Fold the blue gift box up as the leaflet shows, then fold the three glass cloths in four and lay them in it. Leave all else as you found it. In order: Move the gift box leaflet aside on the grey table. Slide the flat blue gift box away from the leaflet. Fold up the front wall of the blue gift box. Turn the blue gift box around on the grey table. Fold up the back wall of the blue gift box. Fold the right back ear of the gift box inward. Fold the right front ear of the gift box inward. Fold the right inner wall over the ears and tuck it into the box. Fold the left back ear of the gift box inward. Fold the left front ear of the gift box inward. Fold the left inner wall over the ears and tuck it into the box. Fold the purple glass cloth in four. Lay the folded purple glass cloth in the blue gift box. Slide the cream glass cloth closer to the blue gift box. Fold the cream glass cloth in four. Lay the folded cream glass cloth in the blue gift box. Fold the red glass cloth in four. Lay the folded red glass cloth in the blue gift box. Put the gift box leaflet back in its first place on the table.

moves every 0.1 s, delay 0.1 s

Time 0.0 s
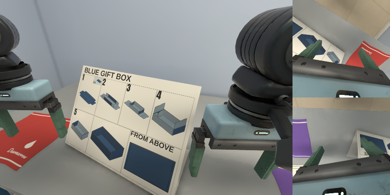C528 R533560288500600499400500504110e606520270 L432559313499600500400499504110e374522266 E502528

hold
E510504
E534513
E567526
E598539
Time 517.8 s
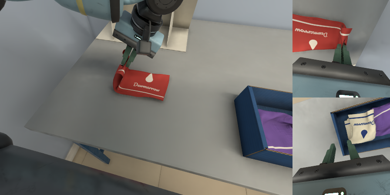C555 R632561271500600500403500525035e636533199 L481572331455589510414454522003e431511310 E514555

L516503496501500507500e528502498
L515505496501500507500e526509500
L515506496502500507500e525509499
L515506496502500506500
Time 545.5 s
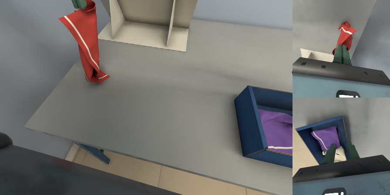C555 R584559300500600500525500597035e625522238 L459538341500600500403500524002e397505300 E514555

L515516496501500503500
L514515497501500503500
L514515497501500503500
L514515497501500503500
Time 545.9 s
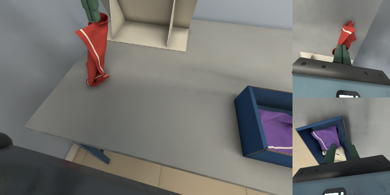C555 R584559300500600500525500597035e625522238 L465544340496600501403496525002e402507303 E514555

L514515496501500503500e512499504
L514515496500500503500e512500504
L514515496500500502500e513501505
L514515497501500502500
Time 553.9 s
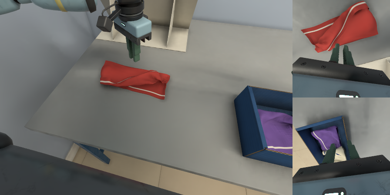C555 R584559300500600500525500597035e625523238 L487575341499600499440500580013e416522312 E514555

L504508504501516500500
L504509504501516500500
L503509504500516500500
L503509504500516500497
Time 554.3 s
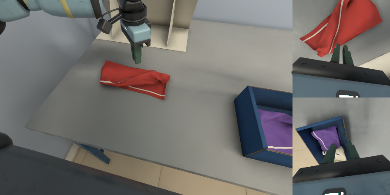C555 R584559300500600500525500597035e625523238 L489579343500600500461500592010e418525313 E514555

L503512504500514500500
L502515503500510500500e502506501
L501518501500505500500e501506501
L500518500e500507501
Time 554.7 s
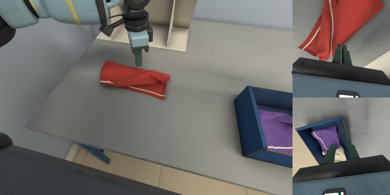C555 R584559300500600500525500597035e625523238 L490584345499600499481500598004e420528314 E514555

L500514500
L500510500
hold
L500502500
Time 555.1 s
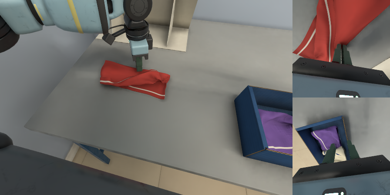C555 R584559300500600500525500597035e625522238 L490590345499600500482500598004e420530314 E514555

hold
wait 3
L500501500
L500502500
L500503500
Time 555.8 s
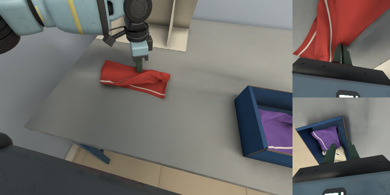C555 R584559300500600500525500597035e625522238 L490591345499600500482500598004e420531314 E514555

L500502500
L500502500
L500502499
L500502498
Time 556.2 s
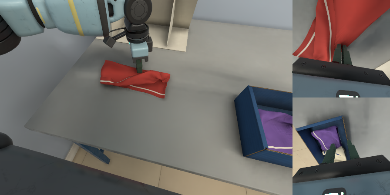C555 R584559300500600500525500597035e625522238 L490592345500600500482500598004e420531314 E514555

L501502496500501500507
L501502496
L501502496500500500513
L500502496
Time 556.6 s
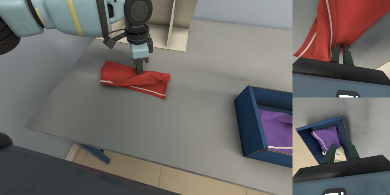C555 R584559300500600500525500597035e625522238 L490592343500600500483500599016e419531314 E514555

L500502496500500500508
L500502496
L500502496500500500507
L501502496
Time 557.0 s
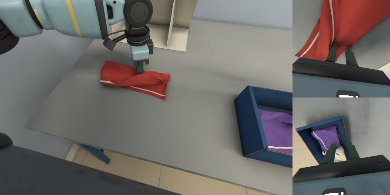C555 R584559300500600500525500597035e625522238 L491592341500600500483500599030e419531314 E514555

L501502496500500500507
L500502496
L500502497499500500508
L500502496
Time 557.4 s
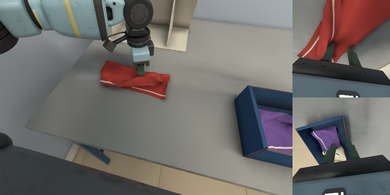C555 R584559300500600500525500597035e625522238 L491592340500600500483500599044e418531314 E514555

L500502496500500500507
L500502496
L500502496500500500507
L501502496
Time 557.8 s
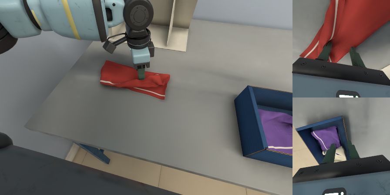C555 R584559300500600500525500597035e625522238 L491592338500600500483500599059e418531314 E514555

L501502496499500500507
L501502496
L500502496500500500507
L500502495
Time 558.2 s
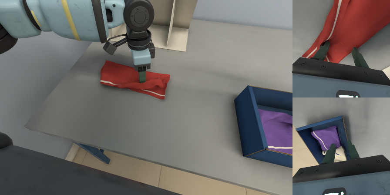C555 R584559300500600500525500597035e625522238 L492592336500600500483500599073e418531314 E514555

L500502496499500500508
L500502496
L500502496500500500507
L501502496
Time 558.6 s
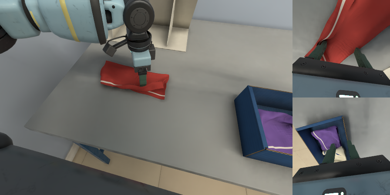C555 R584559300500600500525500597035e625522238 L492592335500600500483500599087e418531314 E514555

L501502496499499500507
L501502495
L500502496500500500507
L500502496
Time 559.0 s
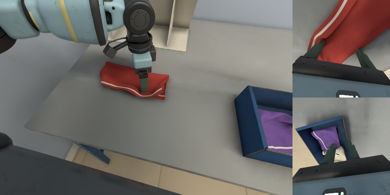C555 R584559300500600500525500597035e625522238 L492592333500600500483500598101e418531314 E514555

L500502497499500500508
hold
L500501499
L500499500
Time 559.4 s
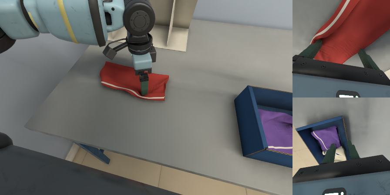C555 R584559300500600500525500597035e625522238 L492592332500600500483500598110e417531314 E514555

L500499500
L500500500
L500502500
L500502500
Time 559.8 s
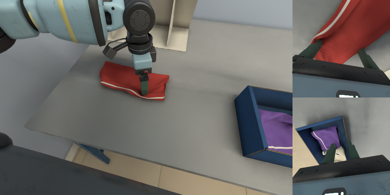C555 R584559300500600500525500597035e625522238 L492592332500600499483501598110e418531314 E514555

L500502500
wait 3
L500496500500500500500
L500491500
L500485500500501500500
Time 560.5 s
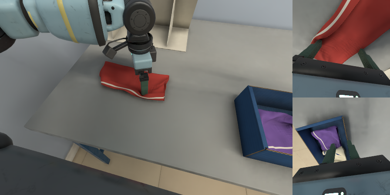C555 R584559300500600500525500597035e625522238 L492591332500600500483500598110e418531314 E514555

L498482500500501500491
L494481501500502500500
L490483501500504500483
L486486502500505500500
